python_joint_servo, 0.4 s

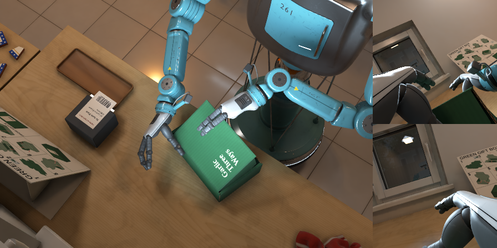R joints 39 23 -47 70 -29 -9 132, 659 -100 85, 49 77 -41, 87 -41 27, 96, tips 17 -8 123, 21 106 124, 4 106 126. L joints 48 21 -73 113 -18 -66 80, 510 -35 155, 54 -33 -78, -80 11 -60, 96, tips 15 8 123, 21 -104 125, 4 -105 125. Torso joints 364. Base. Camera 992 265 1382, -32 -27 -91, -60 80 -2
right.servo_j([0.684, 0.397, -0.817, 1.224, -0.509, -0.151, 2.301])
right.gripper.move(0.096)
right.move_thumb(0.017, -0.008, 0.123)
right.move_index(0.021, 0.106, 0.124)
right.move_middle(0.004, 0.106, 0.126)
left.servo_j([0.844, 0.366, -1.268, 1.966, -0.312, -1.147, 1.404])
left.gripper.move(0.096)
left.move_thumb(0.015, 0.008, 0.123)
left.move_index(0.021, -0.104, 0.125)
left.move_middle(0.004, -0.105, 0.125)
torso.move(0.364)
base.move(0.000, 0.000, 0.000)

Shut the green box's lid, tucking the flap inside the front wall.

right.servo_j([0.684, 0.399, -0.820, 1.229, -0.507, -0.155, 2.302])
right.move_thumb(0.018, -0.012, 0.122)
left.servo_j([0.821, 0.379, -1.299, 1.944, -0.348, -1.119, 1.446])
left.gripper.move(0.095)
left.move_thumb(0.015, 0.006, 0.124)
left.move_index(0.021, -0.104, 0.124)
